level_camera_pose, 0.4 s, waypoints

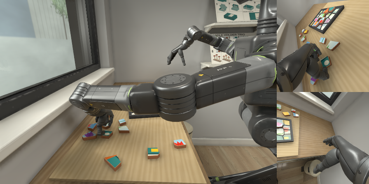R 263 140 1067, 1 100 0, -81 1 59, 96, tips 15 -12 123, 21 106 124, 4 106 125, -13 107 122, -28 104 102. L -147 357 568, -1 100 0, -25 0 -97, 31, tips 16 -16 108, 16 -79 108, 6 -44 74, -10 -40 66, -22 -39 59. Base. Camera 395, -1 31 95, 100 3 0
R566535517501600500419501559096t500500500i500500500m500500500r500500500l500500500 L463589392499600500475500403031t500500500i500500500m500500500r500500500l500500500 B500500500

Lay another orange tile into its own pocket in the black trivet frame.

R566535517500600500419500558096 L464593392499600501475501403028t500499499i500502500r500500499
